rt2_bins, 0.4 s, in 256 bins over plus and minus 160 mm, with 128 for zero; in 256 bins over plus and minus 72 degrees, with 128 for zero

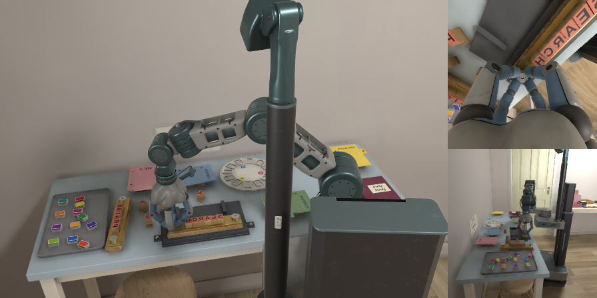R 235 466 55, 0 0 -100, -99 -13 0, 18, tips 0 -18 156, 19 0 156, 0 19 157, -18 0 156. Base. Camera -758 192 920, 85 9 -52, 8 -100 -4

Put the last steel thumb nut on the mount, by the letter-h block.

0 128 128 128 127 128 43 251 128 128 128 128 128 128 128 128 128 128 128 128 128 128 128
